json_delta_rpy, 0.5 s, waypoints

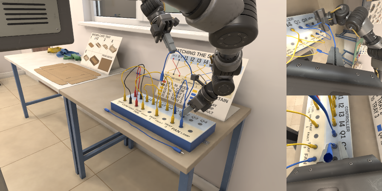R 570 -205 807, -11 62 -78, 98 17 0, 26. L 527 -152 1070, -20 -69 -69, -35 -61 71, 2. Base. Camera -83 -601 1208, 65 64 -40, 70 -71 1

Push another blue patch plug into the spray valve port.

{"right": {"position": {"x": 7.5, "y": -43.2, "z": 54.3}, "rotation": {"roll": 0.0, "pitch": 0.0, "yaw": -0.3}, "grip": 0.28}, "left": {"position": {"x": 0.3, "y": 0.0, "z": -0.2}, "grip": 0.00}, "base": {"forward": 0.1, "left": 0.0, "turn_left": 0.0}}
